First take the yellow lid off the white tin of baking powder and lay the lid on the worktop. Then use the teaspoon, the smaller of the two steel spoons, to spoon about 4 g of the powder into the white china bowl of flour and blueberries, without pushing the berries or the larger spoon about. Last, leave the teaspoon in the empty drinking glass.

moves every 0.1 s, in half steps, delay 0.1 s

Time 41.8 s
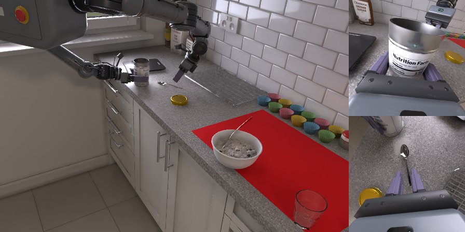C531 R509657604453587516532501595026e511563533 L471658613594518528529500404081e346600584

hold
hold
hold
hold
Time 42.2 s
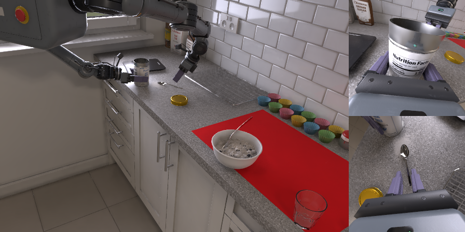C531 R509657604453587516532501595026e511563533 L471658613594518528529500404081e346600584

hold
hold
hold
hold
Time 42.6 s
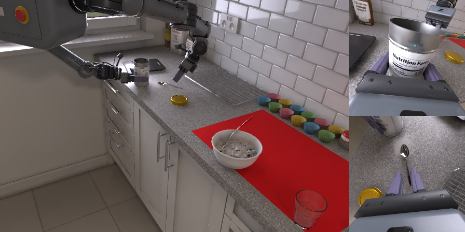C531 R509657604453587516532501595026e511563533 L471658613594518528529500404081e346600584

hold
hold
L499480502
L499460506502500501500
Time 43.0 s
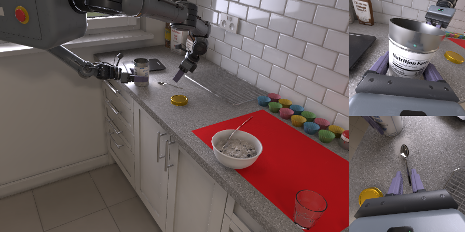C531 R510657604453587516532501595026e511563533 L471658613594518528529500404081e346600584

L501450512507500504500
L502454513512500507500
L501466512520500508500
L501476512525500513500
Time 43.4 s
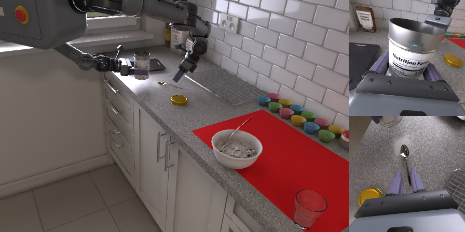C531 R509657604453587516532501595026e511563533 L471648615593519530529508405081e343595589

L501480512525500513500
L501480512525498513500
L499482511527498514500
L499480511527500514500
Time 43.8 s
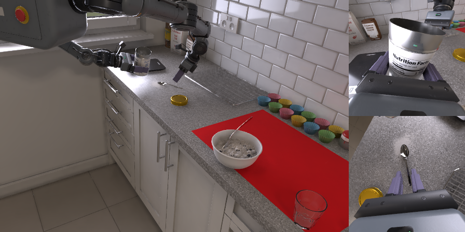C531 R509657604453587516532501595026e511563533 L471644617591523535527529408080e342590592

L500480513527500514500
L500482513524498515500
L500484509524498515500
L499490506525500513500
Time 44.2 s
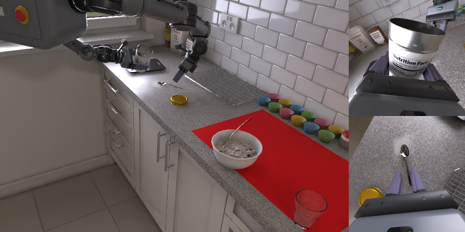C531 R509657604453587516532501595026e511563533 L470640620588526540523549416080e343586596

L500494504525500513500
L500498504525498513500
L501500503523498512500
L501502503523498512500
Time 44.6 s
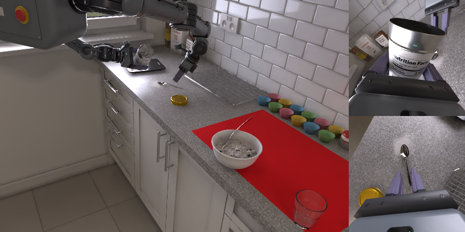C531 R509657604453587516532501595026e511563533 L470640621585527546518567427080e345584597

L499502502523500512500e520484508
R500502500 L499502502525500513500e529474513
R499518502500498500500 L500502504524498515500e532474512
R501536503500496500500e471516521 L499502502520498513500e530476507
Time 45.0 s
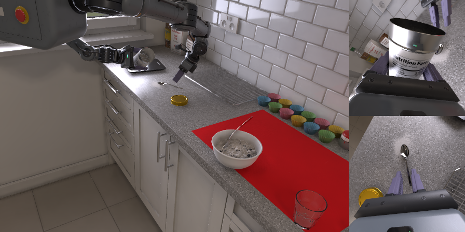C531 R510658604452587516532501595026e511564533 L470640621582527551510580441080e349581599

R498540504e473514517 L496502503518500509500
R501532503 L499500502512500507500
R502520501501500498500 L502500501507498504500
hold
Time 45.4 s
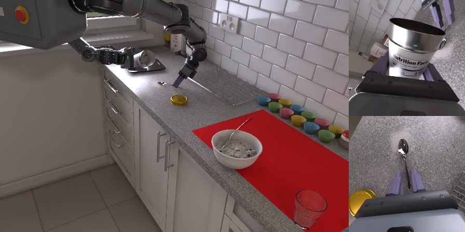C531 R509666604452587515530501595026e504567537 L470641622580526555505587451080e354577600

hold
hold
hold
hold
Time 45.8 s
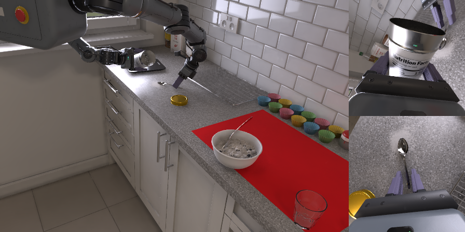C531 R509666604453587515530500595026e504568537 L470641622579526555505587451081e354578599

hold
hold
R500502500
R499506502502500501500
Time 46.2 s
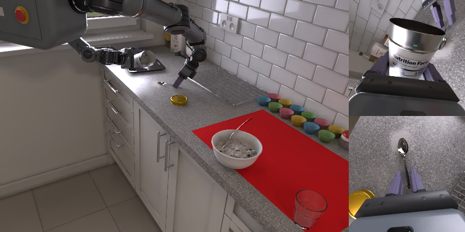C531 R509666604453587515530500595026e504568537 L470641622579526555505587451081e354578599

R499508502e500502500
R500508500e501502498
R500500500e499502502
hold
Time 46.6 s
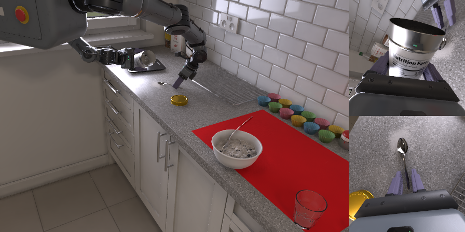C531 R509667604452586515530500595026e504568536 L470641622579526555505587451081e354578599

hold
hold
hold
hold
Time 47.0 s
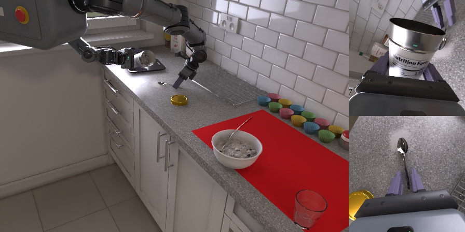C531 R509667604452587516530500595026e504568537 L470641622579526555505587451081e354578599

hold
hold
hold
hold
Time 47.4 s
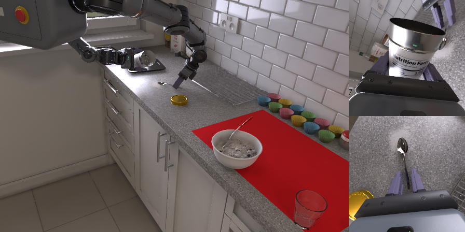C531 R509667604452587516530500595025e504568537 L470641622579526555505587451081e354578599

hold
hold
hold
hold
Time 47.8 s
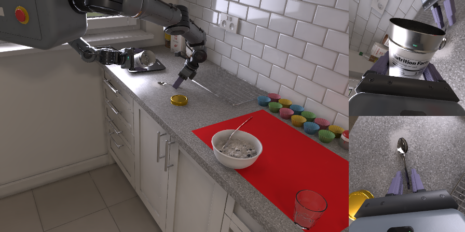C531 R509667604452587516530500595025e504568537 L470641622579526555505587451081e354578599

hold
hold
hold
hold
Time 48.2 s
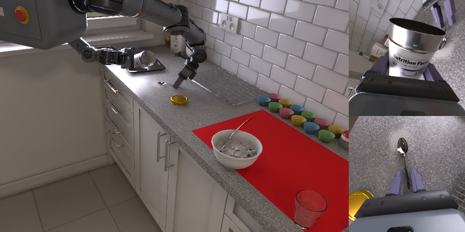C531 R509667604452586516530500595025e504568537 L470641622579526555505587451081e354578599

hold
hold
hold
hold
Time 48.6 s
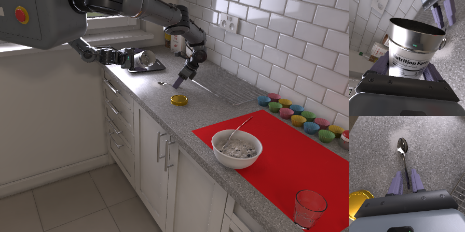C531 R509667604452586516530500595025e504568537 L470641622579526555505587451081e354578599

hold
hold
hold
hold
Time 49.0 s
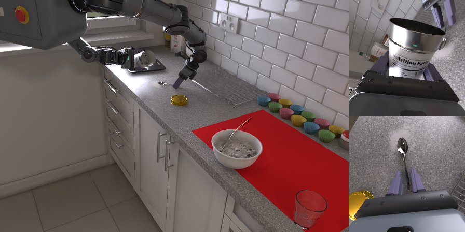C531 R509667604452586516530500595025e504568537 L470641622579526555505587451081e354578599

hold
hold
hold
hold
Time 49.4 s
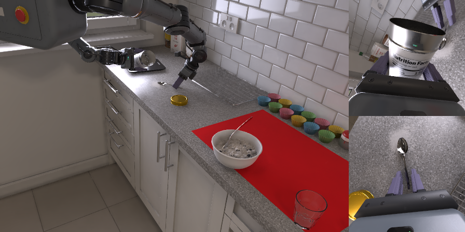C531 R509667604452586516530500595025e504568537 L470641622579526555505587451081e354578599

hold
hold
hold
hold
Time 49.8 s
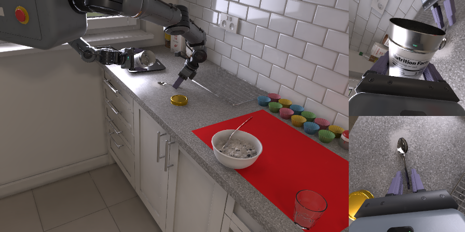C531 R509667604452586516530500595025e504568537 L470641622579526555505587451081e354578599

hold
hold
hold
hold
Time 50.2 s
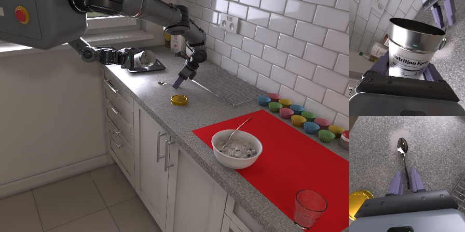C531 R509667604452586516530500595025e504568537 L470641622579526555505587451081e354578599

hold
hold
hold
hold
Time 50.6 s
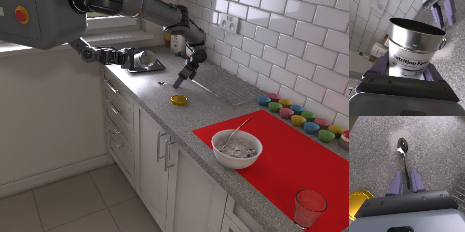C531 R509667604452586516530500595025e504568537 L470641622579526555505587451081e354578599

hold
hold
R500500500500500500474
hold
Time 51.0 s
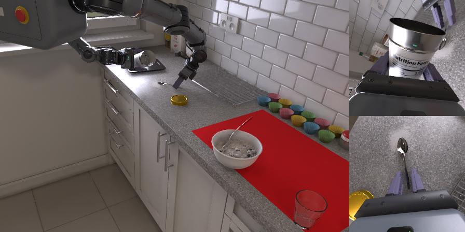C531 R509667604452587516530500595025e504568537 L470641622579526555505587451081e354578599

hold
hold
R500500500
hold
